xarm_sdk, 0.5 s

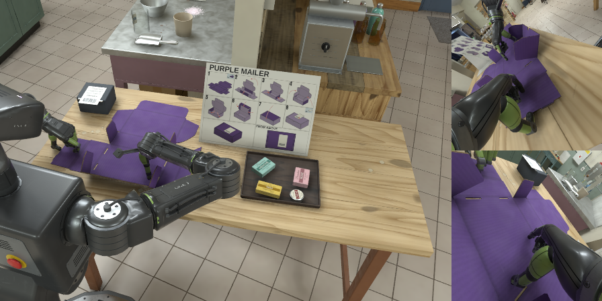R 492 -70 14, 2 0 -100, 82 57 1, 65, tips 17 -9 122, 15 99 125, 6 44 74, -10 40 66, -22 39 59. L 472 235 3, 0 -10 -99, -5 99 -10, 31, tips 16 -15 108, 16 -78 108, 6 -43 74, -10 -40 66, -21 -39 60. Base. Camera -376 -567 1051, 70 17 -70, 28 -96 5
right.set_servo_cartesian([492.3, -69.7, 14.4, 179.3, 0.5, 124.7])
right.set_gripper_position(580)
right.move_thumb(17.2, -9.2, 122.1)
right.move_index(15.5, 99.0, 125.0)
right.move_middle(6.1, 43.6, 74.1)
right.move_ring(-9.9, 40.0, 65.9)
right.move_little(-21.5, 39.3, 59.2)
left.set_servo_cartesian([471.6, 234.5, 3.0, -174.2, 0.0, -176.9])
left.set_gripper_position(272)
left.move_thumb(15.5, -14.8, 107.6)
left.move_index(16.0, -77.6, 107.6)
left.move_middle(6.1, -43.5, 74.3)
left.move_ring(-9.8, -40.2, 66.0)
left.move_little(-21.3, -39.3, 59.6)
base.move(0.0, 0.0, 0.0)

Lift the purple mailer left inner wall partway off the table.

right.set_servo_cartesian([489.0, -71.3, 1.9, 180.6, 0.3, 124.8])
right.set_gripper_position(548)
right.move_thumb(18.0, -8.2, 122.5)
right.move_index(17.5, 93.4, 127.1)
right.move_middle(6.1, 43.7, 74.0)
right.move_ring(-9.9, 40.2, 65.7)
right.move_little(-21.0, 39.3, 59.7)
left.set_servo_cartesian([472.4, 228.7, 26.9, -174.1, -0.1, -176.9])
left.set_gripper_position(250)
left.move_thumb(15.9, -16.6, 106.3)
left.move_index(16.0, -77.4, 107.8)
left.move_middle(6.1, -43.6, 74.2)
left.move_ring(-9.8, -40.3, 65.9)
left.move_little(-20.8, -39.2, 59.0)
base.move(-0.1, 0.1, 0.0)
